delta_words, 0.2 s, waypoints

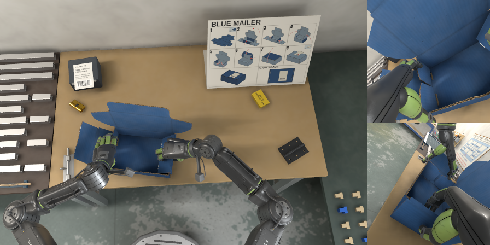R -57 1236 319, -20 98 5, -97 -20 11, 33, tips 15 24 123, 24 72 125, 6 72 124, -11 43 57, -22 40 55. L -260 1218 306, 1 100 0, 4 0 -100, 96, tips -1 -3 124, 21 -130 107, 4 -135 106, -13 -131 104, -31 -125 83. Base. Camera 1290, 0 94 35, 100 0 0

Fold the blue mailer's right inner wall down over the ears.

R right 3 down 24 near 4 tipnear 2 tipright 11 close 4t500502500i500498500m500499500r500498503l501500501 L down 8 near 1 tipnear 3t496493500i500500500m500505504r500500500l500500500 B500500500
